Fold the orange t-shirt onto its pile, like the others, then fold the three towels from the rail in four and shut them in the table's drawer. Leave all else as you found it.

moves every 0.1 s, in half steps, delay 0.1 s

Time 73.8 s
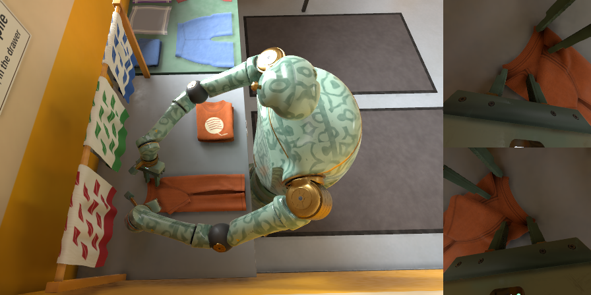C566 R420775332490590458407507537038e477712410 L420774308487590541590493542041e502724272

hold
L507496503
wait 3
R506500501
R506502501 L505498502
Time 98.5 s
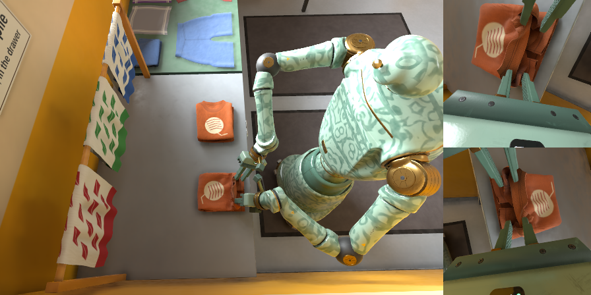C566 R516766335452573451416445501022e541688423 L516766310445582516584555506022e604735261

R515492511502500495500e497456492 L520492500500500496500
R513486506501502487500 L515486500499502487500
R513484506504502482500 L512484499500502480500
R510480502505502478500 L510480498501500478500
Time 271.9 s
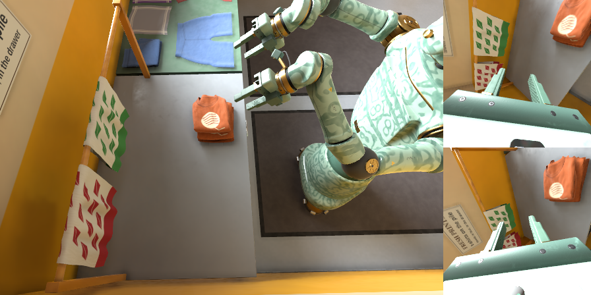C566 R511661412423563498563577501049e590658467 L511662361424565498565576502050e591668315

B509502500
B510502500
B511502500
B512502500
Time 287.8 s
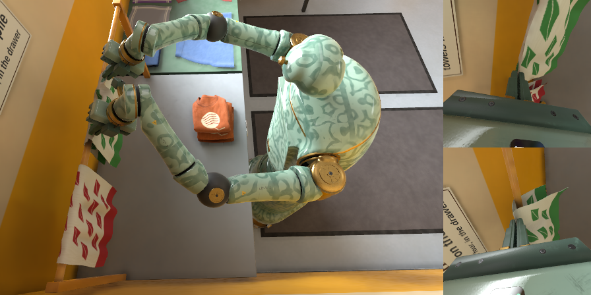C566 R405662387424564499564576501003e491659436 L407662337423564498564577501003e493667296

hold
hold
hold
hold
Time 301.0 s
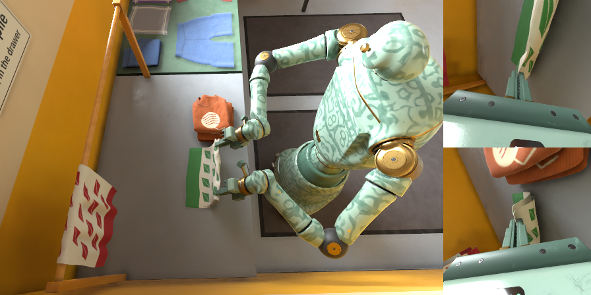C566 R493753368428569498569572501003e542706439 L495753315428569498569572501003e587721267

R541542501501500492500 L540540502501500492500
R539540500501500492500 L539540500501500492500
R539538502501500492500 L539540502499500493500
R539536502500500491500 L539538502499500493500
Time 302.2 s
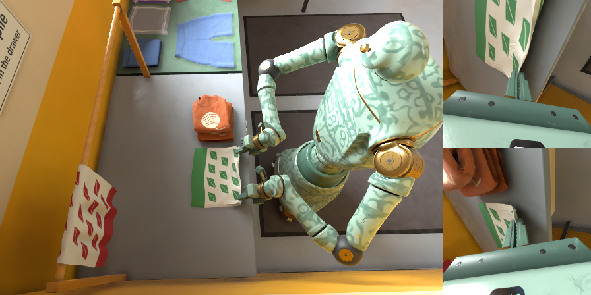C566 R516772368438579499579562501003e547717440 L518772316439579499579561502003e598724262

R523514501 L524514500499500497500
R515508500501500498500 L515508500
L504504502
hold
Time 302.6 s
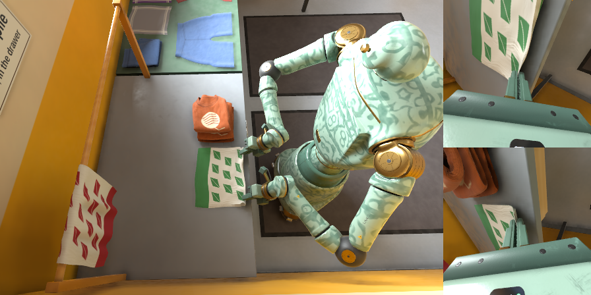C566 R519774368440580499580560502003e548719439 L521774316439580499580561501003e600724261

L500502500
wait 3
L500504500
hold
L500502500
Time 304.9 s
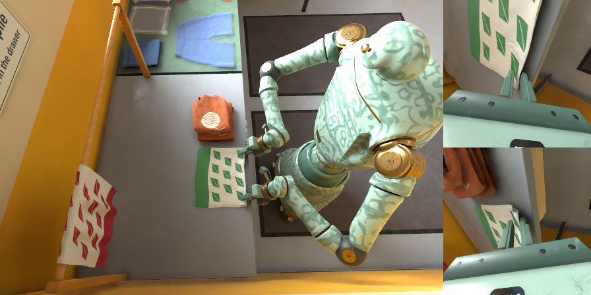C566 R523775368440580500580560502014e554719439 L524774316440580499580560501015e606724261

B478502500
hold
R493508501
hold
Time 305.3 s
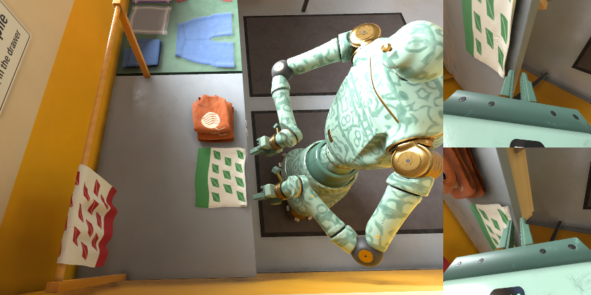C566 R531774368440580500580560502014e560719439 L532774316440580499580560501015e612724261

hold
hold
hold
hold
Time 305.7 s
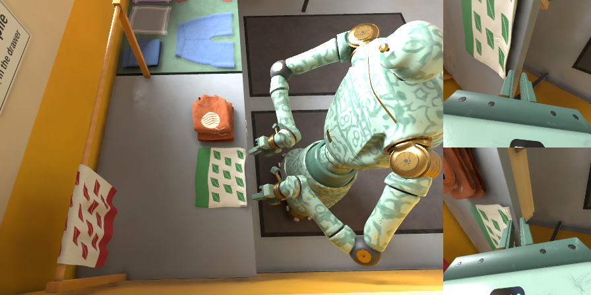C566 R531774368440580500580560502014e560719439 L533774316439580499580561501015e611724261

R502502510 L499488506503496497500
R505500518499500502503 L499472513506490496503
R507502525 L498462519509486495500
R505504528 L497460523511486494500
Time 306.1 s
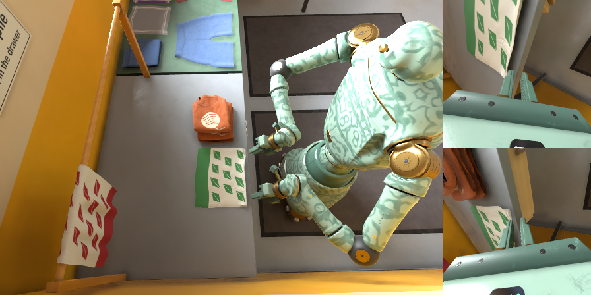C566 R532774371439579499579561501017e560719443 L532769318442581498581558509018e609724263

R506504531 L498460525511484494500
R507502534501500503500 L498460530511482494503
R506504536 L497466536514480493500
R506504536499500502503 L498474540514478493500
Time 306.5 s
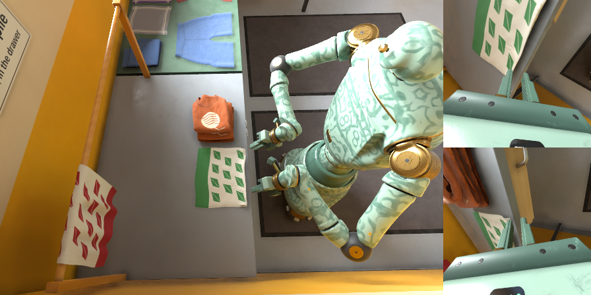C566 R533774377438579499579562502017e561719449 L532761323445584499581554522021e603725267

R507504538499500502500 L499480548513476495500
R508504541498500504500 L498482554513476495504
R509506543500500504500 L500482561515474496500
R509510545501500507503e507492540 L499484567515474496500
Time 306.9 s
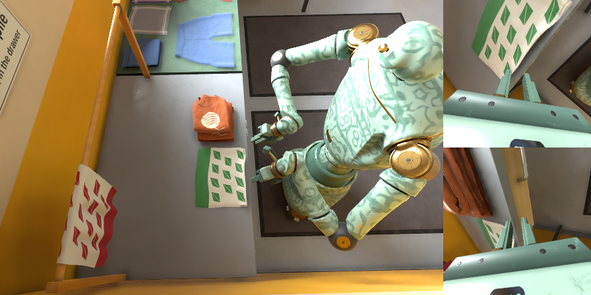C566 R535775386437577498577563501020e563719458 L531756334449586498578547542025e594729277

R508512547500500509500 L498486574515472496500
R508514547499500508500 L499488578515472496504
R510518548499500508500 L500492581515472496500
R510520546500500509504 L499494582515472496500
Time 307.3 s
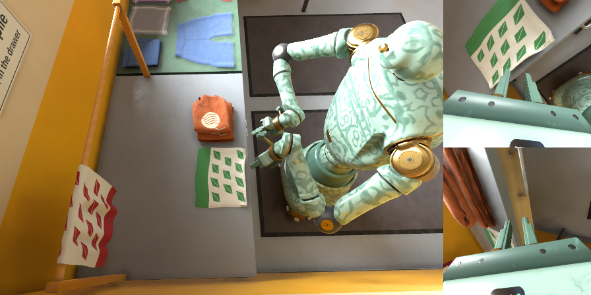C566 R537777397432573498573568501023e566719467 L531752352453588498567537565029e586731293

R508522543501500507500 L500496581518472495500
R506522542501500507500 L500498579518474495505
R505524537500500509500 L498500575518476495500
R503524534499500508500e510498522 L498502574518478495500
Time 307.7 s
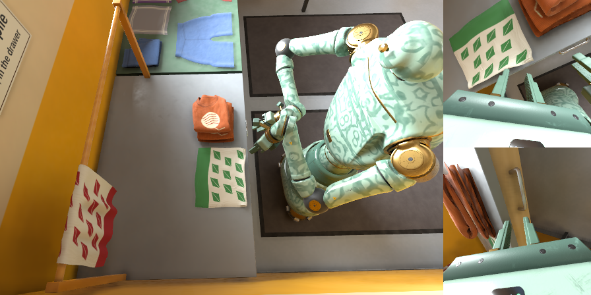C566 R538781405428569499569572502027e570720474 L531752367457590500555526579034e581731309

R500524530499500508500e508496517 L501502572518480495500
R498524525500500509503 L501502568516482494504
R495526522500500509500 L500502565515482496500
R491528520500502511500 L501504564515484496500
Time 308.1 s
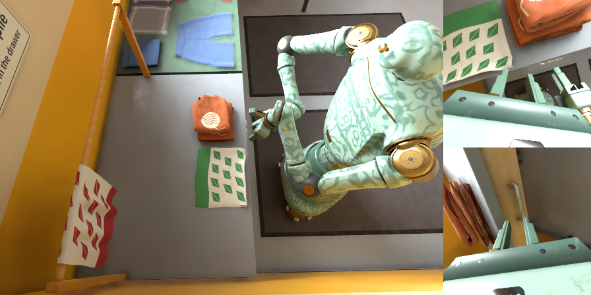C566 R538786411424565498565576502030e572721477 L530752383461592504543514589038e579731322

R488526517500500511500 L501506557515486496500
R488526512500500509500 L501506553512486497503
R489524510499500506500 L501506546510488498500
R492520509500500504500 L502504540510490498500
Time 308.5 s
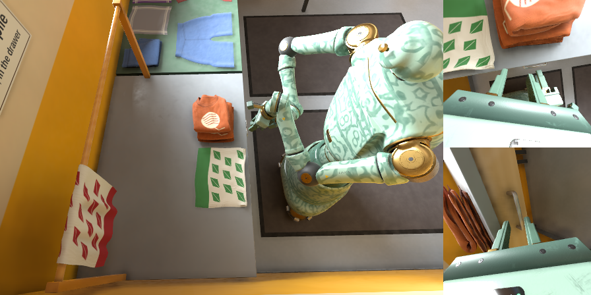C566 R535792415419559499559581501030e574723477 L531752395464593509533504594041e579730331

R496512505500500504500 L500504524
hold
R500502500500500500500
R500502500
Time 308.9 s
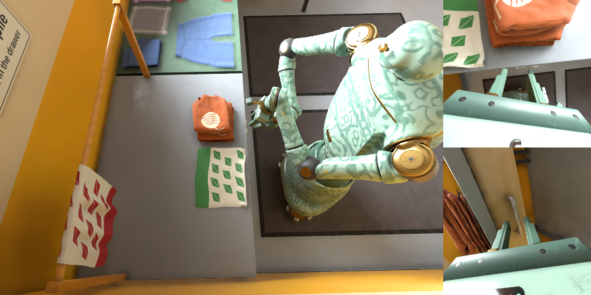C566 R535793416418557498557582501030e574723477 L531753399464593511530500596041e580729333

hold
R503502503 L502502501 B500500501
R505502509500502500500 B501501504
R506502516500504500500 B502502507
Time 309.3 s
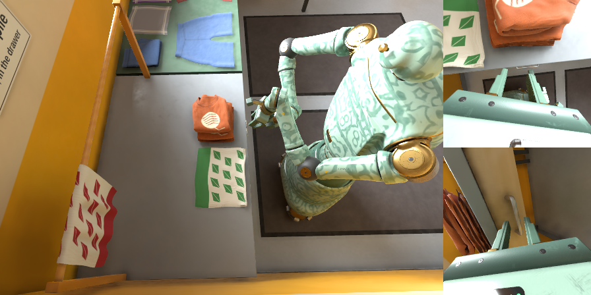C566 R535793416418557498557582501030e574723477 L530753398464593511529500596041e580729333

R508502521500504500500e504492515 B503504509
R512502527500504500500e505490519 B504504511
R514502532500506500500 B504505513
R516504538500506500500 B505506515
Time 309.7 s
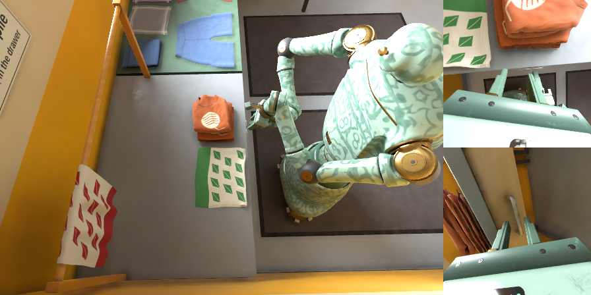C566 R535793416418557499557582501030e571722476 L529753393464593510526500597041e580730328

R519502541500506500500 B505506517
R522502545500508500500 B506507519
R522502549502510501500 B506507521
R523502552500510500500e519490532 B507508522
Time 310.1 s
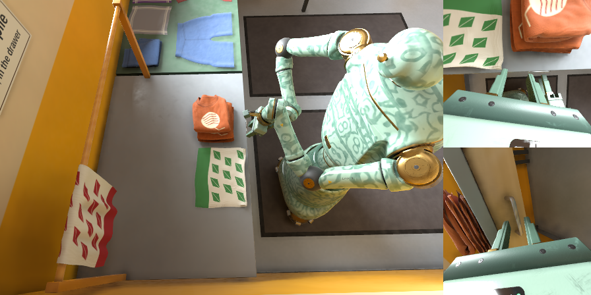C566 R535793416418558499558582501030e568722475 L526753383463593508521500598041e581729321

R522502553500508500500e518486534 B507508523
R524504554500508500500e522488534 B507508523
R526502555500510500500e524488535 B507508523
R527502558500510500500e524488535 B507509523
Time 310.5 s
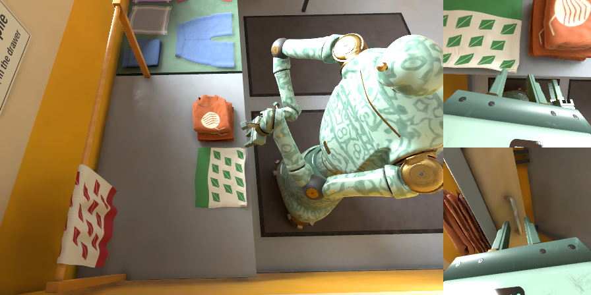C566 R535793416418558498558582501030e563719472 L524753370463593505514500599041e583729313

R524502554500510500500e523488532 B507509523
R523502552502510501500 B507508523
R523502552502508501500 B507508522
R522504549500508500500 B506507521
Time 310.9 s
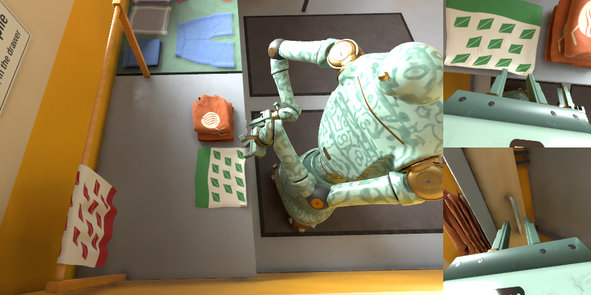C566 R534793416418558499558582501030e559717469 L522753358463593502507500600041e585729304

R519502546500508500500 B506507519
R519502541500508500500 B506506517
R517502536499506502500 B505506515
R514502532499506502500 B504505514
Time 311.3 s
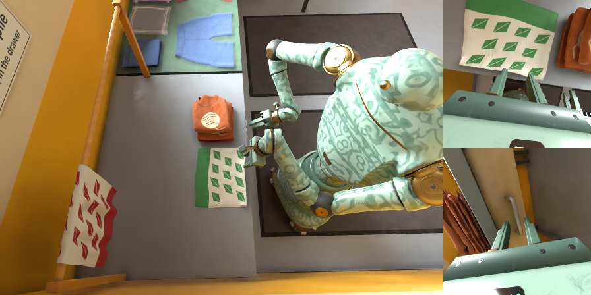C566 R534793416418557498557582501030e556716466 L521753347463593500501500600041e587729298

R512502527500504500500 B503504512
R509502519500504500500 B503503509
R506504516 B502502506
B501501503
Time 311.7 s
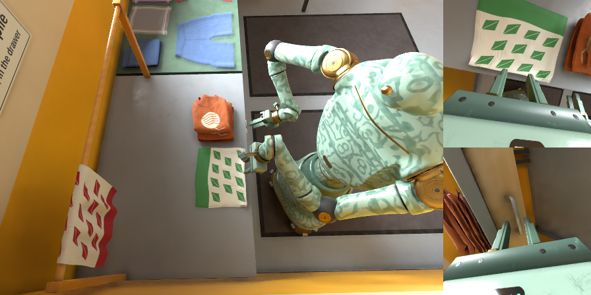C566 R534793416418557498557582501030e555715464 L521753342463593499499500600041e588729295

R503502503
hold
hold
hold
R494506499
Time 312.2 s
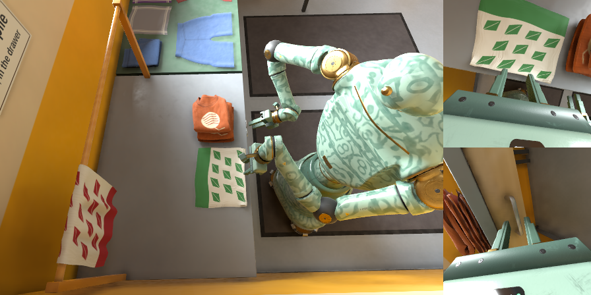C566 R534793416418557498557582501030e555714464 L521753342462593499499500600041e588729294

R487510499
R483514499
R479516497500500500497
R477518497
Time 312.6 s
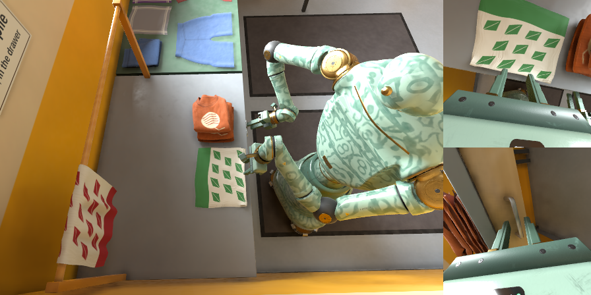C566 R531796416418557498557582501029e554715463 L521753342462593499499500600041e588729294

R478518499
R483516499
R487512499
R492506499
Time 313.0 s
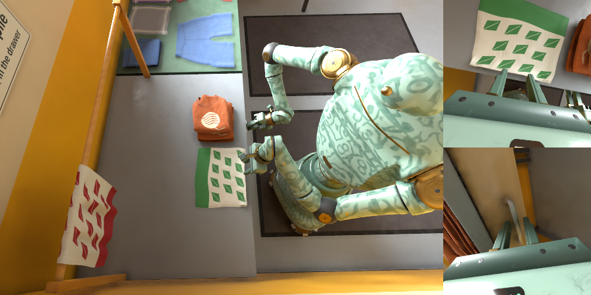C566 R527799415418557498557582501027e553716461 L521753342462593499499500600041e588729294

hold
hold
R502502501500500500491
hold
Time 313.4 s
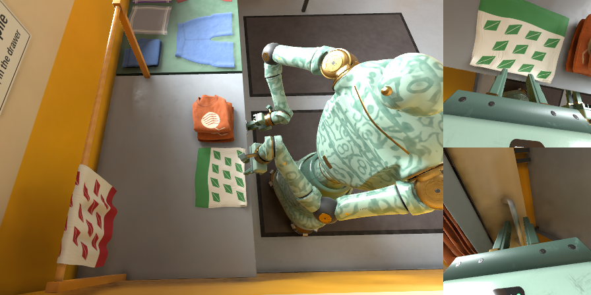C566 R526799415418557498557582501025e552715461 L521753342462593499499500600041e588729294

hold
hold
R500502500500500500491
hold
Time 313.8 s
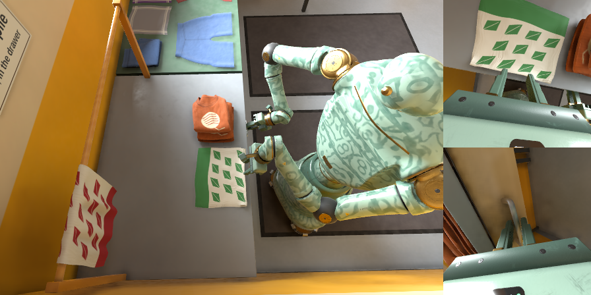C566 R526799415418557498557582501010e552716461 L521753342462593499499500600041e588729294

R500502500500500500495
R500502500500500500495
R500502500500500500495
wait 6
R498502499
hold
hold
R503502499
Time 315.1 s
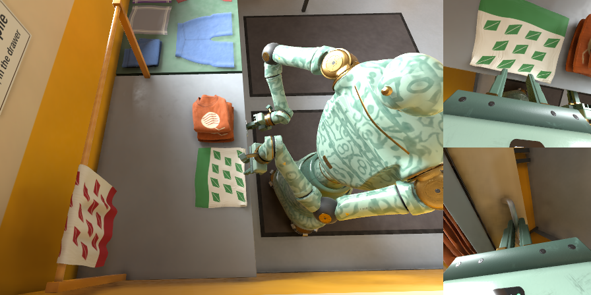C566 R526799415418558498557582502010e552715461 L521753342462593499499500600041e588729294

R513502499
R524502500
R535502500
R540502498
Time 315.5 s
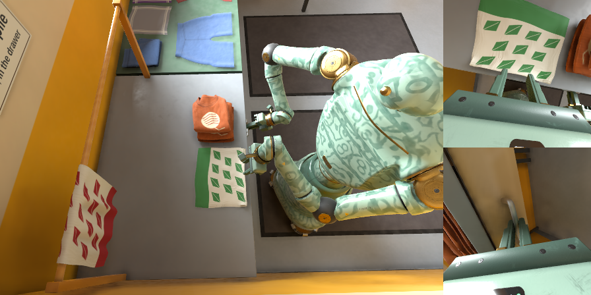C566 R529799415418557498557582502010e553717461 L521753342463593499499500600041e588729294

R542502499
R545502498
R546504499
R551504498
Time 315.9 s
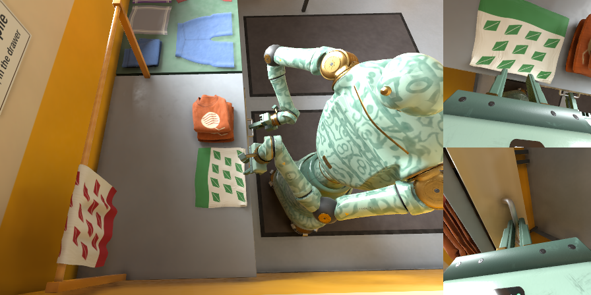C566 R536799416418557499557582502010e556719462 L521753342463593499499500600041e588729294

R553504499
R555504498
R555504498
R558504497
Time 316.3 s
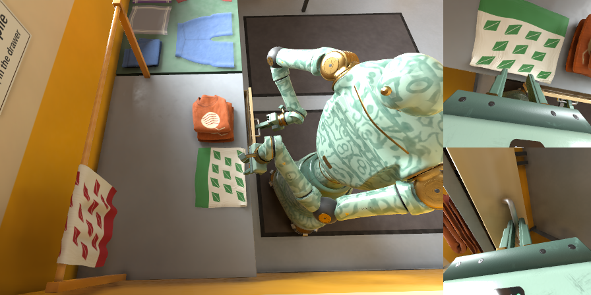C566 R545799416417556499556583502010e560723462 L521753342463593499499500600041e588729294

R560504498
R562504499
R563504497
R563504497
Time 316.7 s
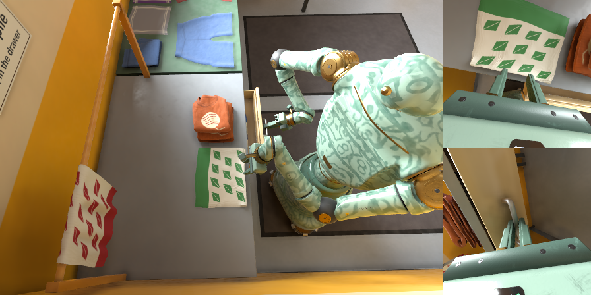C566 R555799416417556499556583502010e566727463 L521753342463593499499500600041e588729294

R563504497
R563504497
R563504497
R563504497
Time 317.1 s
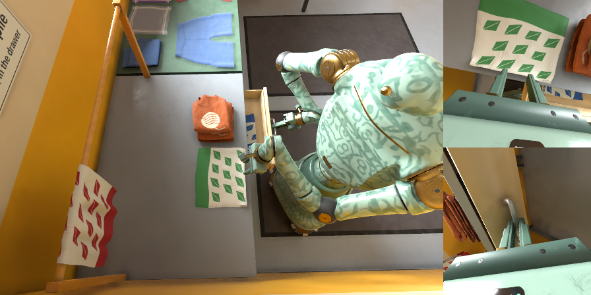C566 R566799416417556499556583502010e572731463 L521753342463593499499500600041e588729294

R561504496498498495500
R560504498498496495500
R560504498
R558504497
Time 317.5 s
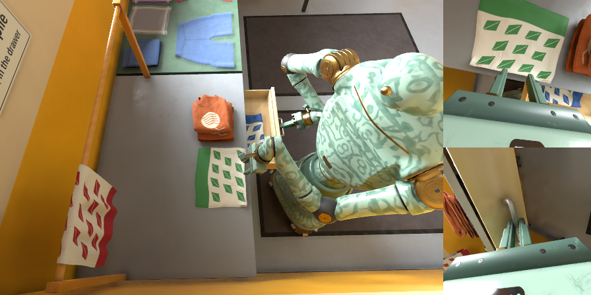C566 R578799417418557498557582502010e579734464 L521753342463593499499500600041e588729294

R555504498
R554504497
R553502499500498496500
R551502498
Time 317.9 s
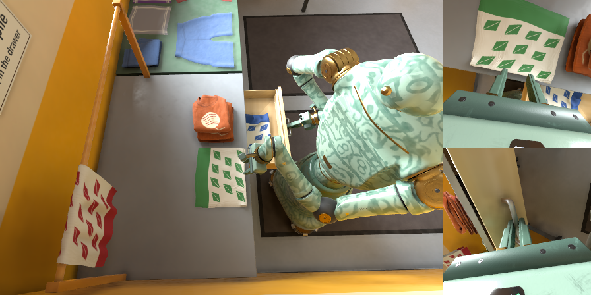C566 R586799417418557498557582502010e586736464 L521753342463593499499500600041e588729294

R546502499
R545502498
R542502499499498497500
R538502499
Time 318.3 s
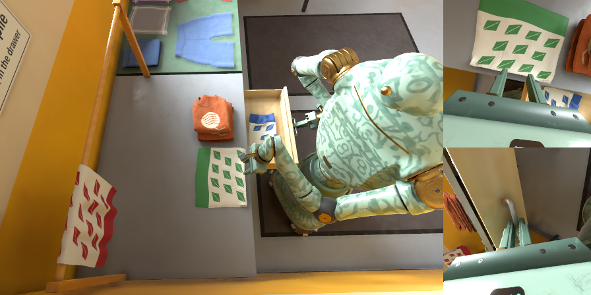C566 R593799417418557498557582502010e591737463 L521753342463593499499500600041e588729294

R536502498
R529502498
R520502498
hold
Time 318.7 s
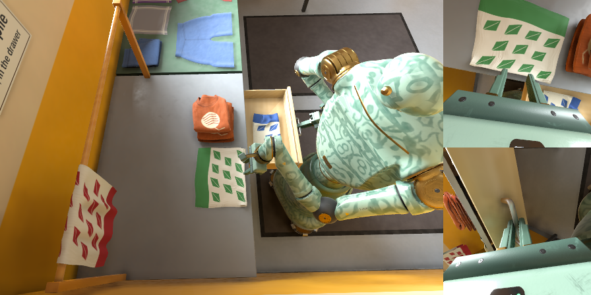C566 R597799417418557498557582502010e594738463 L521753342463593499499500600041e588729294

hold
R502502501500500500500
hold
hold
hold
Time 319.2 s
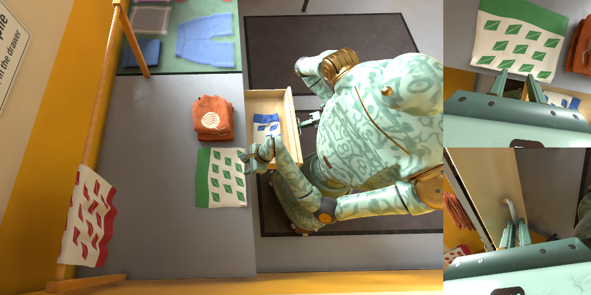C566 R597799417418557497557582502010e594738463 L521753342462593499499500600041e588729294

R503502499500500500510
hold
hold
hold
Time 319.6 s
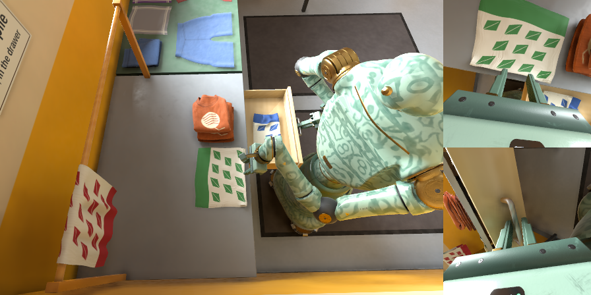C566 R597799417418558497557582502020e594738463 L521753342462593499499500600041e588729294

R500502500500500500507
R504500500
R513498499499498497504
R529486499
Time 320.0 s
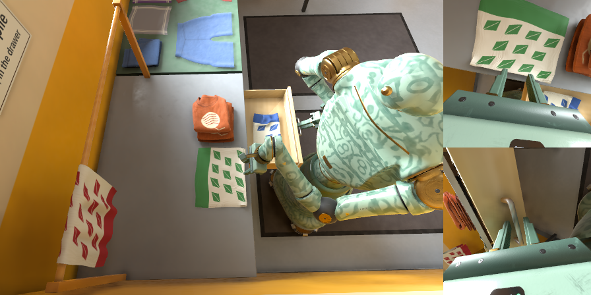C566 R598798417419558497558581502031e595738463 L521753342462593499499500600041e588729294

R542470503500500500505
R538454512501502503500
R523444521499502506504e534464537
R509442528499500508500e529454543
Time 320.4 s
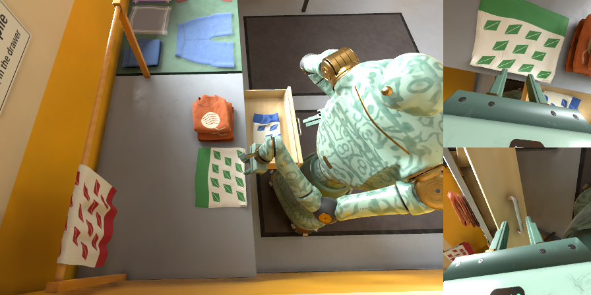C566 R605789419418557497557582502040e602734468 L521753342462593499499500600041e588729294

R501444529500500509500e523450543
R481452524506498507500e504454537
R460460522510494507500
R447464516514490508500
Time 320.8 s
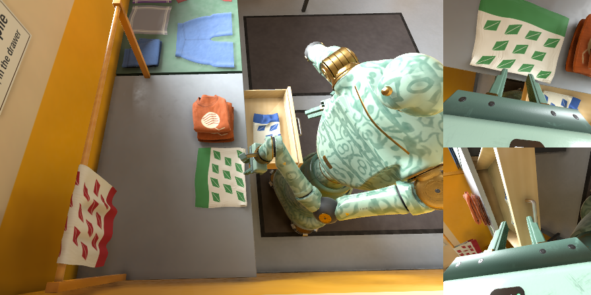C566 R600777425415553498552585508040e602725476 L521753342462593499499500600041e588730294

R443466510514490508500
R445470502516490509500
R449476493517490512500
R454482491519490512500
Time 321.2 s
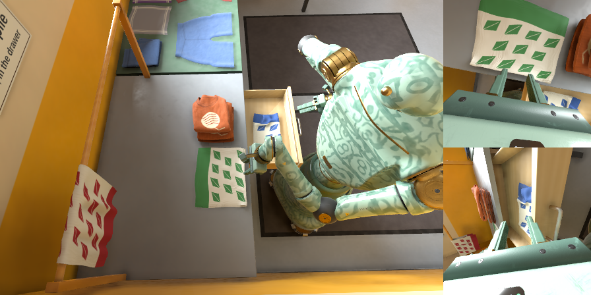C566 R589771425412548497546586520040e594720478 L521753342462593499499500600041e588730295

R456484490519490512500
R458486490519490512500
R458486490519492512500
R458486490519492512500
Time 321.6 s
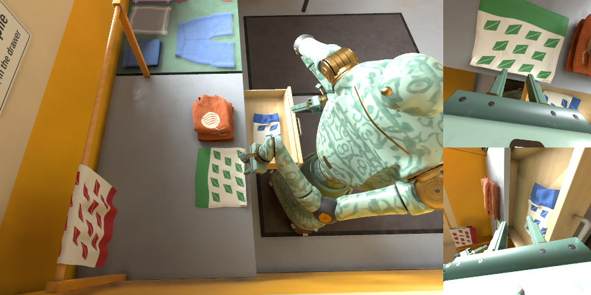C566 R580767423409540497537586535040e589719478 L521753342462593499499500600041e588730295

R458488490519492512500
R456488490519492512500
R456488490519494512500
R456488490519494511500
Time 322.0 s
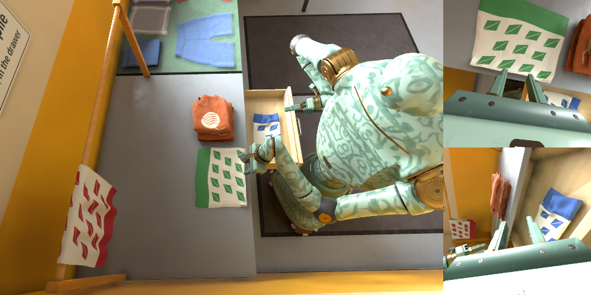C566 R569764421405531497526582551040e584719477 L521753342462593499499500600041e588730295

R458488490519494511500
R472492494512496507500
R490498498
R500500500502500501500
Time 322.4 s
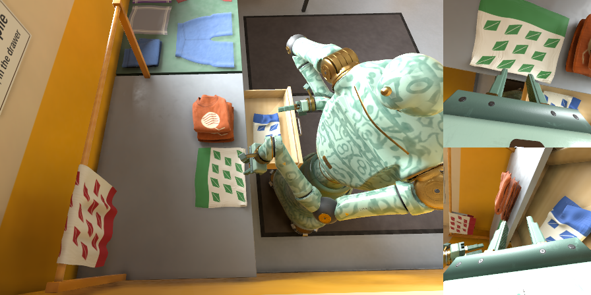C566 R564762420404528497521579558040e581718477 L521753342462593499499500600041e588730295

hold
R498502499
R478498495508500506500
R454490491519498512500 L500504500
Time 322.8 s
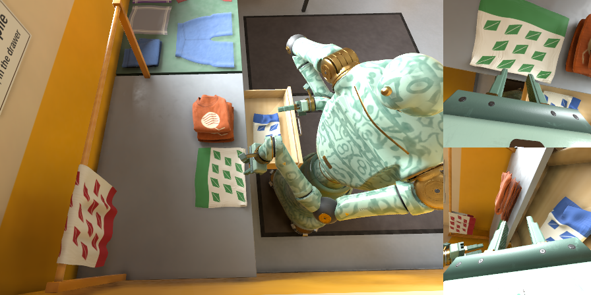C566 R562761420403526498520578560040e581718476 L521753342462593499499500600041e588730295

R442484488525498513500 L500506500
R438482486527498512500
R440482482528500510500 L500506500
R438484482529502508500 L500506500
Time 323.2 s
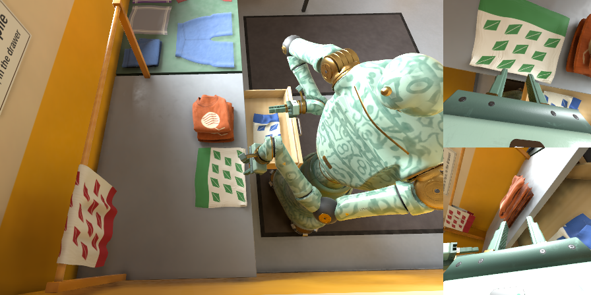C566 R549757417401517501512565575040e575718475 L521753342462593499499500600041e588730294

R439484480531504505500 L498506499
R437482479529504504500e466500483 L498506499
R437482479530504502500e462498481 L500506500
R436482476531506498500e465500480 L500508500
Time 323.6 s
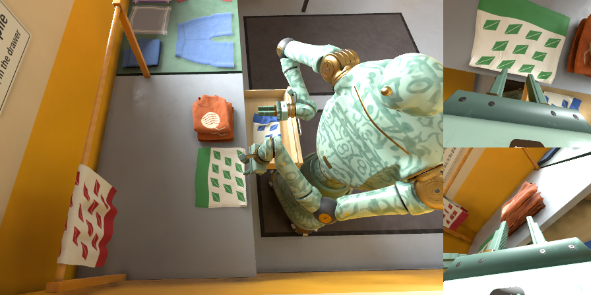C566 R535753412401513508513547587040e568719471 L521754342462593499499500600041e589730294

R435480474528506495500e465498480
R433480473527504492500 L501506498
R433480473525502487500 L500508500
R434482471525502483500 L498508499501500498500
